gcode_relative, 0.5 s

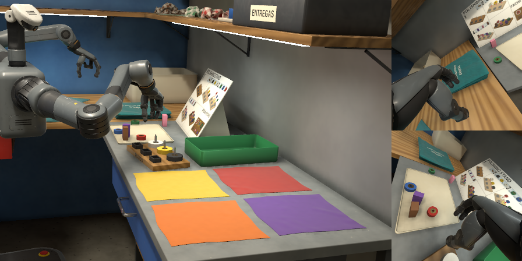R 517 -174 119, 0 0 -100, 78 63 0, 52, tips 17 13 123, 27 81 125, 6 81 125, -13 41 67. L 420 398 208, 1 0 -100, -100 -5 -1, 65, tips 17 -6 124, 27 -87 124, 6 -88 124, -13 -40 67. Base. Camera -193 -1966 549, 44 86 -24, 89 -44 5

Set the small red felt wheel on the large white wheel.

T1 G91 G1 X1.1 Y75.8 Z-30.8 A0.4 B-0.1 C5.2 S51.8
T2 G91 G1 X0.0 Y0.0 Z0.0 A0.0 B0.0 C0.0 S64.1
